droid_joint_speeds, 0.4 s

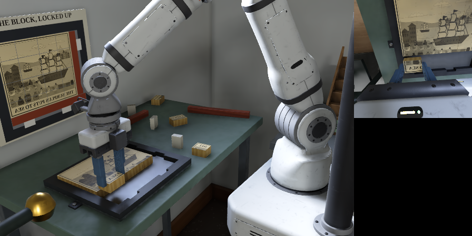R joints -53 19 110 0 50 49, 345 385 65, 0 0 -100, 8 -100 0, 47. Torso joints 359. Base. Camera -201 803 461, 60 -71 -37, -78 -63 -4

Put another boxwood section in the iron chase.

[0.00, 0.02, 0.00, 0.00, -0.02, -0.02, 0.66, 0.000, 0.000, 0.000, 0.000]
